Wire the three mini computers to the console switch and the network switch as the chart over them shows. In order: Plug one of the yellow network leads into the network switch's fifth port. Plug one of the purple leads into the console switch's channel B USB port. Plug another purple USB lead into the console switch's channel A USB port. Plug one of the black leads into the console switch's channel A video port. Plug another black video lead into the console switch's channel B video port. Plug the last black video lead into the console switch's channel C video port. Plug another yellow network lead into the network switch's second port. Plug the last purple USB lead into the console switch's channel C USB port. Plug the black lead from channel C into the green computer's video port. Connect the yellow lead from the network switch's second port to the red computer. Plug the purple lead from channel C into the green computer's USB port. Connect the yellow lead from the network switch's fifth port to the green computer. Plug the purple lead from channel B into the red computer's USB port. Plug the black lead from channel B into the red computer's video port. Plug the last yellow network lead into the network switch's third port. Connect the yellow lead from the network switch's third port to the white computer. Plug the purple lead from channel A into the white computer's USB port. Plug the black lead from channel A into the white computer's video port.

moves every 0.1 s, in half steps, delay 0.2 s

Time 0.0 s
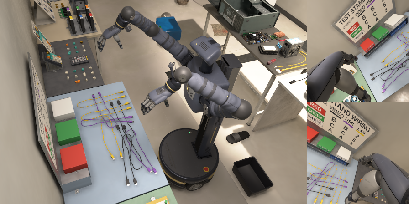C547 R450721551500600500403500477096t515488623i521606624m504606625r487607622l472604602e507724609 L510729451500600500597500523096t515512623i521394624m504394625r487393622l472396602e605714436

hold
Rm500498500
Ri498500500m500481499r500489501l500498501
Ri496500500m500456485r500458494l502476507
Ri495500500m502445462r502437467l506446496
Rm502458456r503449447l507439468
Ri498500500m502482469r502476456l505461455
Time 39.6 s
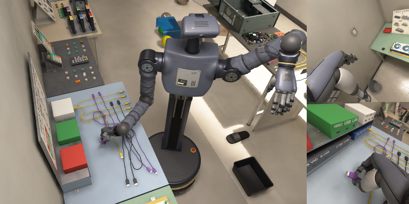C547 R436840473471594481446500584002t515535624i516559627m507545562r490543556l478542550e502808529 L621680419500600500513500599096t515512623i521394624m504394625r487393622l472396602e668665502

R492502496
R496502500500502500500
hold
hold
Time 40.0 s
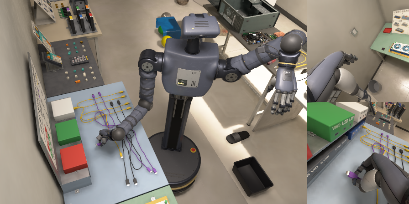C547 R433841472469594485456500590002t515535624i516559627m507545562r490543556l478542550e501808524 L621680419500600500513500599096t515512623i521394624m504394625r487393622l472396602e668665502

hold
hold
hold
R484504493502506500500
R465508483504510502500
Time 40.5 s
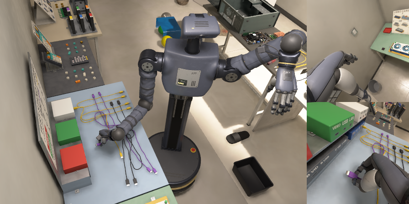C547 R433841472469594485456500590002t515535624i516559627m507545562r490543556l478542550e501808525 L621680419500600500513500599096t515512623i521394624m504394625r487393622l472396602e668665502

R453510478504512502500
R451512476504512502500
R455510478504510502500
R463506484
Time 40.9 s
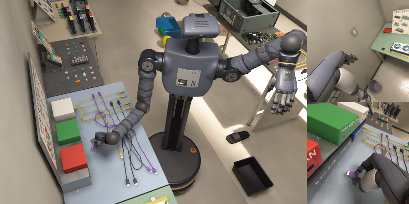C547 R426843469467594490462497593002t515535624i516559627m507545562r490543556l478542550e496807518 L621680419500600500513500599096t515512623i521394624m504394625r487393622l472396602e668665502

R474502489500502500500
R484500495
R492500496
hold
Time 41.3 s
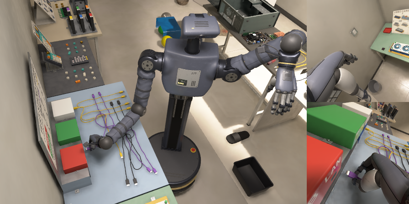C547 R418845466467594492466495594002t515535624i516560627m507545562r490543556l478542550e490805511 L621680419500600500513500599096t515512623i521394624m504394625r487393622l472396602e668665502

hold
hold
Rt503527489i505470486
hold
hold
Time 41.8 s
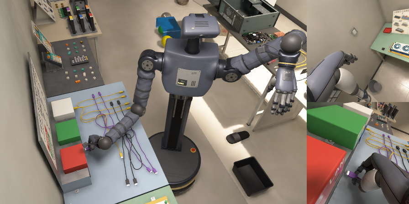C547 R418845465467594492466496594002t515535624i516560627m507545562r490543556l478542550e489804510 L621680419500600500513500599096t515512623i521394624m504394625r487393622l472396602e668665502

hold
hold
hold
hold
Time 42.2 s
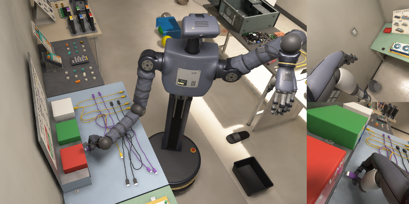C547 R418845465467594492466496594002t514535624i516559627m507545562r490543556l478542550e490804510 L621680419500600500513500599096t515512623i521394624m504394625r487393622l472396602e668665502

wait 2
R498502502
R496502504
Rt506527488
R496500500
R494500498
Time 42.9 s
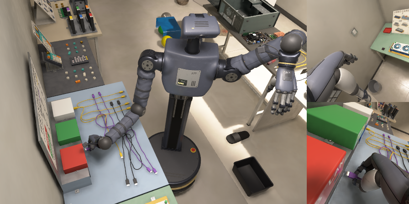C547 R417845466467594492466496594002t514535624i516559627m507545562r490543556l478542550e489804510 L621680419500600500513500599096t515512623i521394624m504394625r487393622l472396602e668665502

R494500498
R494500498
R492498496
R492498496
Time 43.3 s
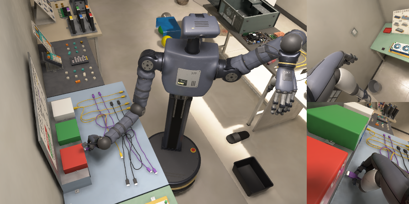C547 R416845466467594492466496594002t514535624i516559627m507545562r490543556l478542550e489804510 L621680419500600500513500599096t515512623i521394624m504394625r487393622l472396602e668665502

R490498496
hold
hold
R496500498
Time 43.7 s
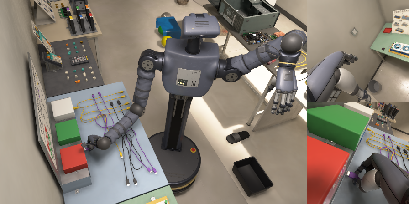C547 R416845465467594493466495594002t513535624i516560627m507545562r490543556l478542550e488804509 L621680419500600500513500599096t515512623i521394624m504394625r487393622l472396602e668665502

R502500502500500500500t507526489
R506500504i505471487
R508500504
R506498502500500502500t505525489i505472487
